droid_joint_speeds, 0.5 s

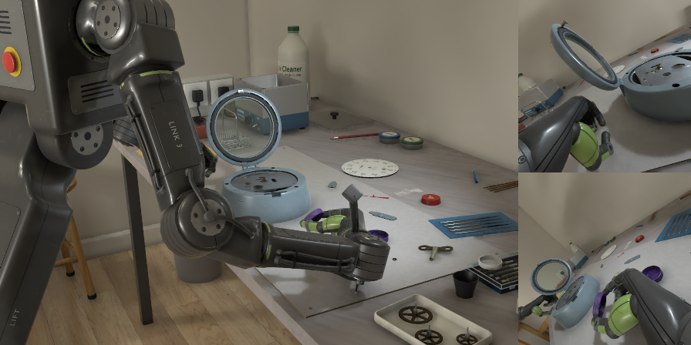R joints -15 28 24 72 119 -75 -23, 342 -345 50, 11 98 -18, 99 -12 -1, 27, tips 15 17 124, 15 73 125, 6 45 63, -10 43 56, -22 42 51. L joints 47 40 -94 109 -13 -45 95, 433 42 26, 22 -29 -93, -91 29 -31, 3, tips 17 -34 107, 18 -60 107, 6 -43 74, -10 -40 66, -21 -39 59. Torso joints 446. Base. Camera -620 -997 554, 73 60 -33, 62 -78 -4

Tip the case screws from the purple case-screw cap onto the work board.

[-0.11, 0.15, -0.02, 0.35, -0.36, 0.33, 0.11, 0.87, 0.000, 0.000, 0.000, 0.000, 0.000, 0.000, 0.000, 0.000, 0.000, 0.000, 0.000, 0.000, 0.000, 0.000, 0.000, 0.00, 0.00, 0.00, 0.00, 0.00, 0.00, 0.00, 0.97, 0.000, 0.000, 0.000, 0.000, 0.000, 0.000, 0.000, 0.000, 0.000, 0.000, 0.000, 0.000, 0.000, 0.000, 0.000, 0.000, 0.000, 0.000, 0.000]
